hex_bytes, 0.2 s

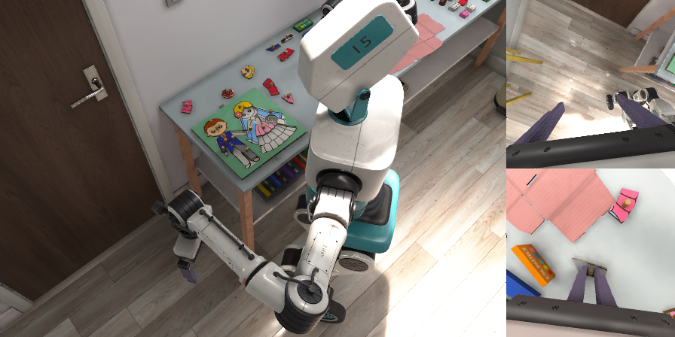R 278 1280 1395, 0 100 0, -29 0 -96, 19. L -156 1038 410, 0 100 0, 28 0 96, 128. Base. Camera 1304, -2 84 54, 100 2 0

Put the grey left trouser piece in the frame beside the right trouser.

800800800800800800FFC800800800800800800000800800800
